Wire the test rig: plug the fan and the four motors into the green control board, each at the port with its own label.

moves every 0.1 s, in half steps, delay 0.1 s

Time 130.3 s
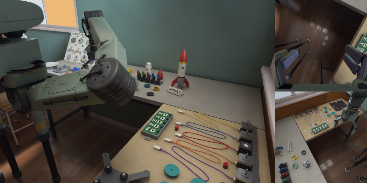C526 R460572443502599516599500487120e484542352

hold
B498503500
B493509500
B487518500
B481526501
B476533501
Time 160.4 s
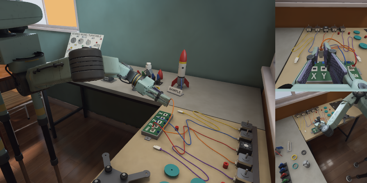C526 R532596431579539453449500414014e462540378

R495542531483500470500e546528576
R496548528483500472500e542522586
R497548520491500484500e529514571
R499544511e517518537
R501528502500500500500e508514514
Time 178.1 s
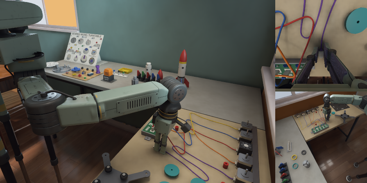C526 R523621382493600505449500414014e442563350

hold
R501476502497500497500
R500454506493500490500
R500438513488500481500
R499440519486500473500
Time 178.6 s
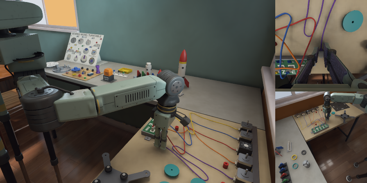C526 R523615383498600501449500414014e441560349

R501442525482500468500
R502448529482500468500
R504452534480500468500
R506458540480500468500e490472501
R505464544482500466500
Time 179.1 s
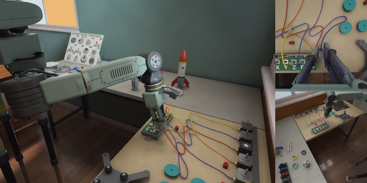C526 R524600390526595484449500414014e434549347

R505470544482500468500
R505474546480498468500
R507480550480498468500
R505486553482500468500
R505490551482500468500e534498523
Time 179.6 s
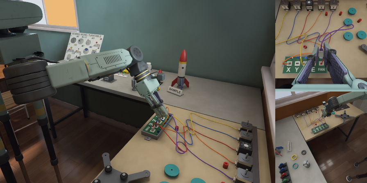C526 R525594401550581470449500414014e436542350

R505496553482500466500e545516526
R507502550480500468500e551516533
R505508551480500468500
R505512551480500468500
R503516547482498466500e556490561
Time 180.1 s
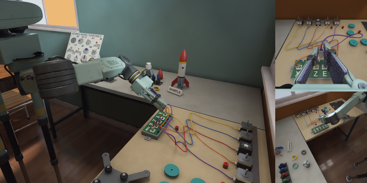C526 R526593416573554457449500414014e447543359

R502520543482498468500e555492567
R502526541480500468500e560506570
R501534537480500468500e561512580
R500542534483500470500e558504591
R498546530483500472500e554502599
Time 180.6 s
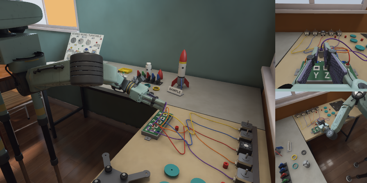C526 R527600427585521451450500413014e463543376

R500548521490500482500e540506580
R501546510496500495500e524516545
R501528502
hold
hold
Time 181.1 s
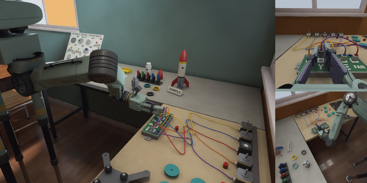C526 R527610431586509450450500413014e472546392

R500500500
hold
R500506500499500498500
R500510500497498497500
R499510502
R499506502
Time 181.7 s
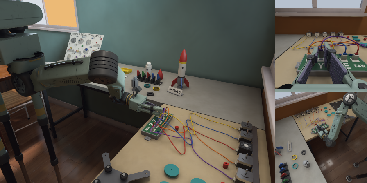C526 R527611431586509450450500413014e472547393

R500506500
R501510498
R500512500
R500514500
R499518498
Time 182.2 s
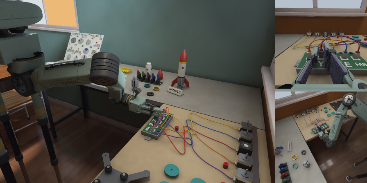C526 R527613431587507451451499413014e473548393

R499522498
R502524499
R502526499
hold
R502518499
